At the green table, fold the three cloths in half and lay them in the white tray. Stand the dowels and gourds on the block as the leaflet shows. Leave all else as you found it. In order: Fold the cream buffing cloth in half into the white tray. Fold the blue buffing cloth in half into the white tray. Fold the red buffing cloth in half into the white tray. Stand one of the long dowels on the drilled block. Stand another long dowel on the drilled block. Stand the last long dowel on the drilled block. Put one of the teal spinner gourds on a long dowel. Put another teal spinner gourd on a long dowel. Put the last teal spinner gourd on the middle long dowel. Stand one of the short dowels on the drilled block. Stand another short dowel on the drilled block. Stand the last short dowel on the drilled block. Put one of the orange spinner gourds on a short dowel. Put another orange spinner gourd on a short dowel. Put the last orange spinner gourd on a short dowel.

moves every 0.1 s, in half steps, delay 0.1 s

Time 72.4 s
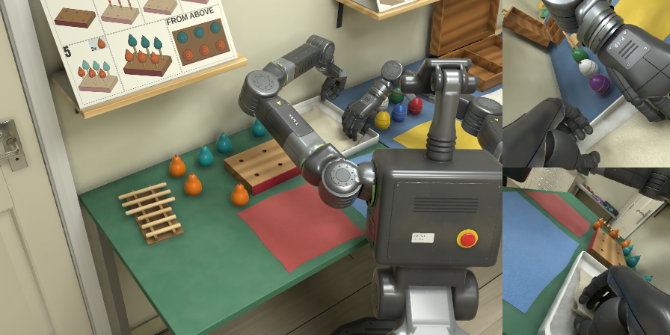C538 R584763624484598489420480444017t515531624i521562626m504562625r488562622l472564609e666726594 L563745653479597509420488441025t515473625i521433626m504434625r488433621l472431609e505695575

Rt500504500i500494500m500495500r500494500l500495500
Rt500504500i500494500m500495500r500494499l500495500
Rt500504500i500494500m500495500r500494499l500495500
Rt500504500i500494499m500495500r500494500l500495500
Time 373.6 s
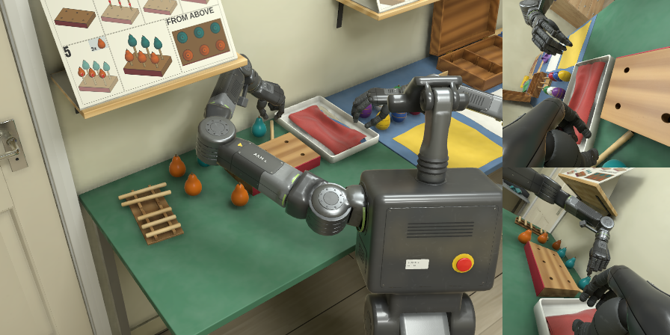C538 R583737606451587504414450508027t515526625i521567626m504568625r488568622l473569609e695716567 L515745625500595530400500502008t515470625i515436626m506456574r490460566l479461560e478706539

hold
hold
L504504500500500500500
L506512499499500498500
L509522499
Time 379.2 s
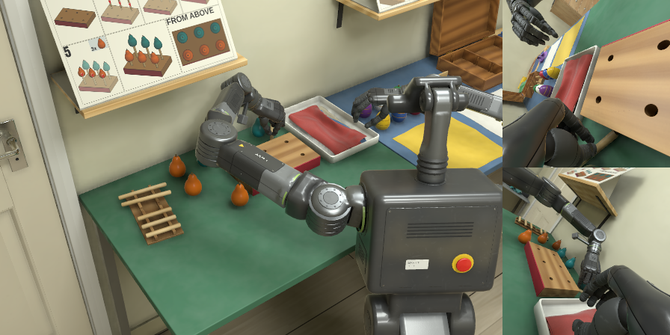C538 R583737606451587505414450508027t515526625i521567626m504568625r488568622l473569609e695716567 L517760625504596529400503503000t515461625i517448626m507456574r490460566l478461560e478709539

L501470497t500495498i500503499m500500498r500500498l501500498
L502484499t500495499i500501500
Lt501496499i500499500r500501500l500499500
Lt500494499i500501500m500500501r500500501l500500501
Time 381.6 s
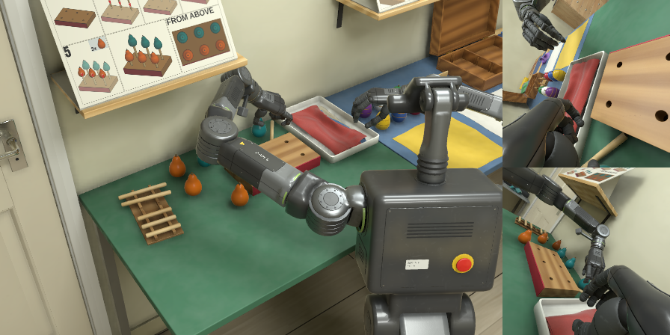C538 R583737606451587505414450508027t515526625i521567626m504568625r488568622l473569609e695716567 L517754625504596529400503503031t516485609i516421610m507457574r490460566l479461559e478707539

Li501511500
Lt501493500i501505500
Lt500499500i500501499
Lt499502500i500502499m500500499r500500499l500500499
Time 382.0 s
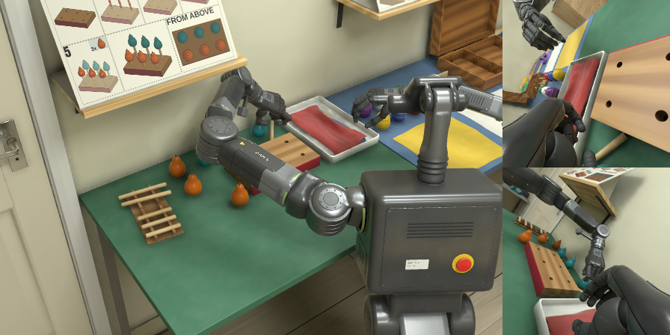C538 R583737606451587505414450508027t515526625i521567626m504568625r488568622l473569609e695716567 L517754625504596529400503503015t517475606i517433608m507457574r490460566l479461559e478707539

Lt499504500i500502500m500500501r499500500l500500501
Lt500497500r499500500
Lt500498500i500501500m500500501r500499500l500500501
Lt501499500r501500500
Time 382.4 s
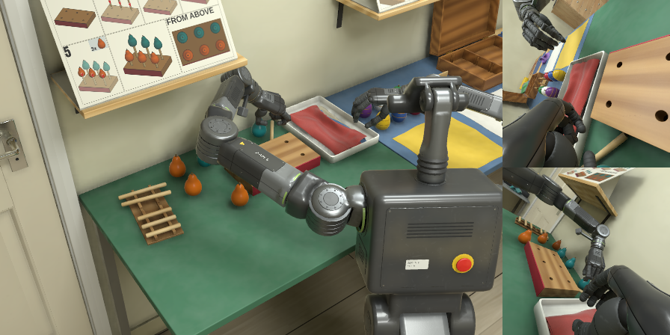C538 R583737606451587505414450508027t515526625i521567626m504568625r488568622l473569609e695716567 L517754625504596529400503503016t516476606i517434608m507457574r490460566l479461560e478707539

Lt500501500
Lt501498499i501503499m500500499r500500499l500500499
Lt500499500i500500501m499500500r499500500
Lt500497499i500502499m500500499r500500499
Lt500499501i499499501m500500501r500500501
Lt500499500
Ll500500501
Li500499500
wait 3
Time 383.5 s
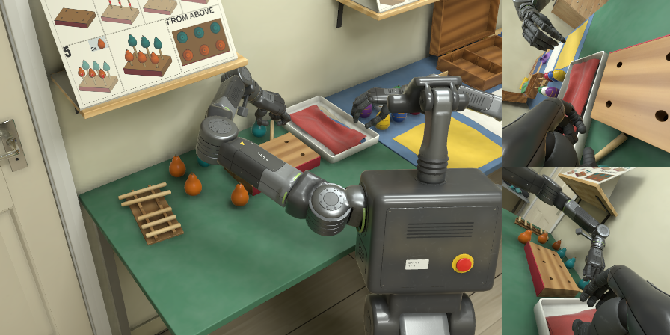C538 R583737606451587505414450508027t515526625i521567626m504568625r488568622l473569609e695716567 L517754625504596529400503503011t517472606i517434608m506457575r490460566l478461560e478707539

hold
L502496499497496499500
L500498500496494500500
L501500502493490500500
L499502503492488498500
L499504503489486497500
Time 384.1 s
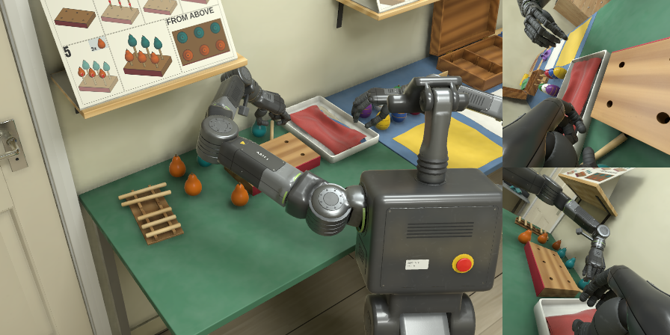C538 R583737606451587505414450508027t515526625i521567626m504568625r488568622l473569609e695716567 L517754626503596526400503499011t517472606i517434608m506457575r490460566l478461560e479706540

L499506503489486497500
L501510502490486499500
L501512502490486499500
L501514502490484499500
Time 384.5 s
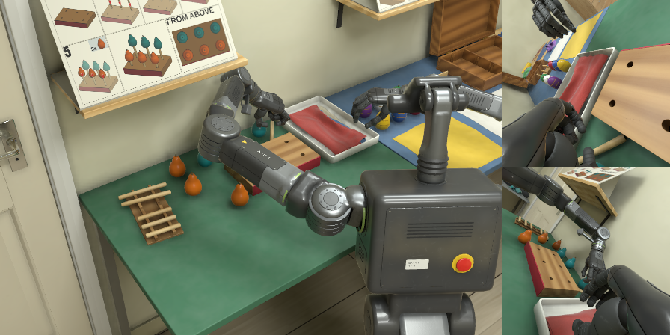C538 R583737606451587505414450508027t515526625i521567626m504568625r488568622l473569609e695716567 L516756626502598519401505488011t517472606i517434608m506457575r490460566l478461560e480707541

L503516501492486498500
L502524499492490498500
L502532499495494499500
L502536499
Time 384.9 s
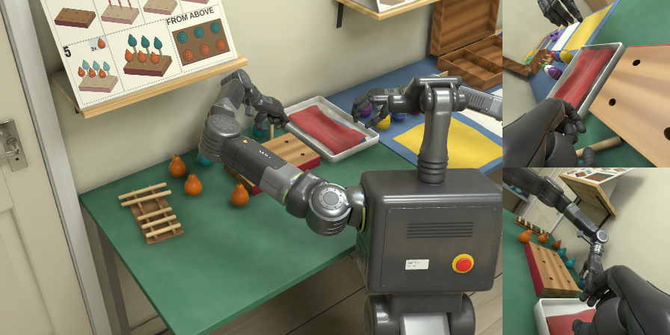C538 R583737606451587505414450508027t515526625i521567626m504568625r488568622l473569609e695716567 L516761626502599513402505479011t517472606i517434608m506457575r490460566l478461560e480708542

L502538496
L501532497
L501522497
L502508499
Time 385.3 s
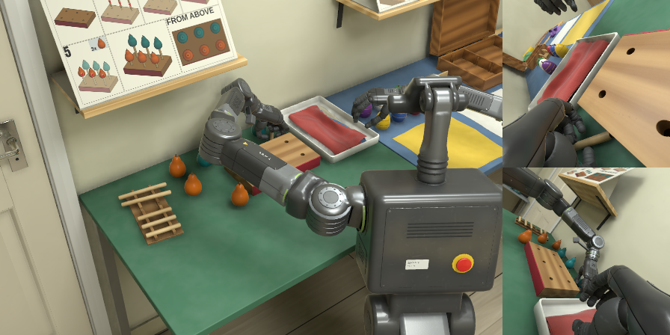C538 R583737606451587505414450508027t515526625i521567626m504568625r488568622l473569609e695716567 L516769626503599512403505478011t517472606i517434608m506457575r490460566l478461560e480711543

hold
hold
L501498497
L501500497
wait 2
Lt500496501i500505500
hold
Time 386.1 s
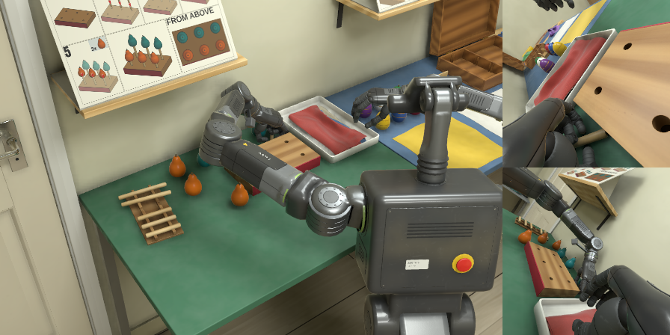C538 R583737606451587505414450508027t515526625i521567626m504568625r488568622l473569609e695716567 L516770626503599512403505478011t517471606i517434608m506457575r490460566l478461560e480711543

Li501505500
Lt501497500i501505500
Li501505500
Li500505500
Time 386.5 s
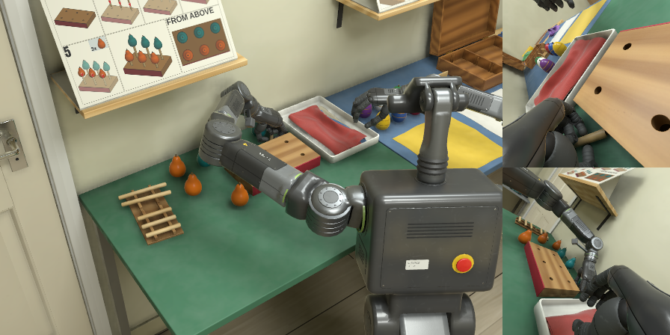C538 R583737606451587505414450508027t515526625i521567626m504568625r488568622l473569609e695716567 L516770626502599512403505478005t517468607i518440608m506457575r490460566l478461560e480711543

Lt500498500i500505500
Lt500500499i500501499m500500499r500500499l501500499
Lt501497498i501503498m500500497r500500497l501500497
hold
